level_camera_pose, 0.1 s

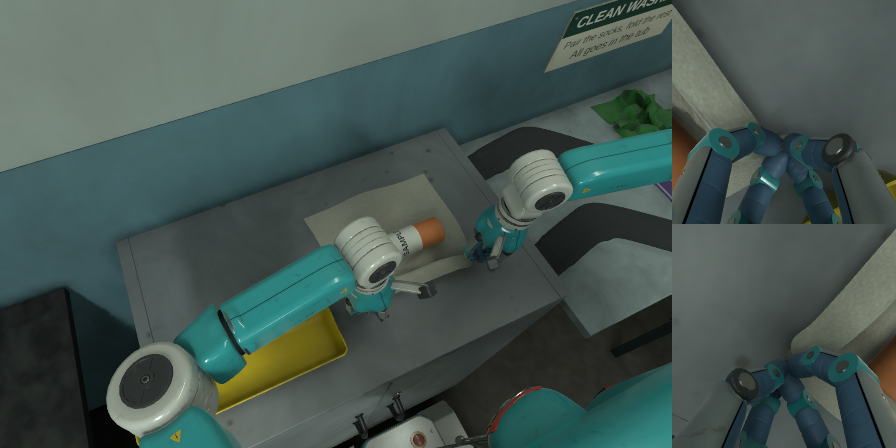R 276 724 367, -11 99 -5, -30 1 95, 0, tips 0 -4 125, 12 0 121, 0 1 121, -7 0 127. L 71 727 272, 10 99 4, 54 -2 -84, 0, tips 0 8 123, 12 0 120, 0 -3 123, -7 0 122. Camera 771, 1 86 51, 100 -2 0
R569681342489599495470501595000t500500500i500500500m500500500r500500500 L518682318510599504554498416000t500500500i500500500m500500500r500500500

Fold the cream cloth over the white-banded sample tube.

R569681342487599494472502596000t500532473i466500472m500468469r546500456 L517682318512599504556497417000t500473479i469500475m500533465r536500467
